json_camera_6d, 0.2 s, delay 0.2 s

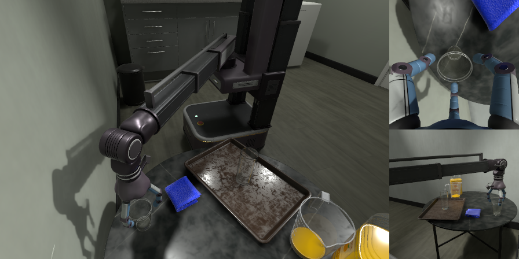R -168 233 590, -1 80 60, 72 42 -55, 82, tips 0 -49 147, 42 25 147, -42 25 147. Camera 1042, 1 -80 -60
{"arm": {"position": [-0.168, 0.233, 0.590], "rotation": [0.692, -0.424, 0.584, 0.722, 0.424, -0.548], "gripper": 0.082, "thumb": [0.000, -0.049, 0.147], "index": [0.042, 0.025, 0.147], "middle": [-0.042, 0.025, 0.147]}}

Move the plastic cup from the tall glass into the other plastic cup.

{"arm": {"position": [-0.167, 0.223, 0.582], "rotation": [0.692, -0.424, 0.584, 0.722, 0.424, -0.547], "gripper": 0.083, "thumb": [0.000, -0.050, 0.147], "index": [0.043, 0.025, 0.147], "middle": [-0.042, 0.025, 0.147]}}
